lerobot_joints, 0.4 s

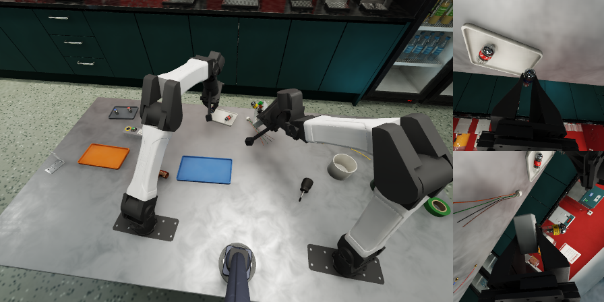R joints 33 13 115 -9 101 56, 489 -14 965, 82 32 -48, 12 72 68, 24. L joints 12 48 54 54 97 10, 582 200 901, 43 3 -90, 1 100 4, 17. Camera -86 13 1488, 60 11 -79, 18 -98 0
{"right_j1.pos": 33.1, "right_j2.pos": 13.3, "right_j3.pos": 115.2, "right_j4.pos": -9.5, "right_j5.pos": 100.6, "right_j6.pos": 56.5, "right_grip.pos": 31, "left_j1.pos": 12.3, "left_j2.pos": 47.9, "left_j3.pos": 53.7, "left_j4.pos": 53.6, "left_j5.pos": 97.0, "left_j6.pos": 9.8, "left_grip.pos": 23}

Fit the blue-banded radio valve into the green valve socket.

{"right_j1.pos": 32.4, "right_j2.pos": 14.5, "right_j3.pos": 112.8, "right_j4.pos": -9.5, "right_j5.pos": 95.5, "right_j6.pos": 57.8, "right_grip.pos": 18, "left_j1.pos": 6.7, "left_j2.pos": 42.4, "left_j3.pos": 55.4, "left_j4.pos": 59.3, "left_j5.pos": 88.6, "left_j6.pos": 19.2, "left_grip.pos": 10}
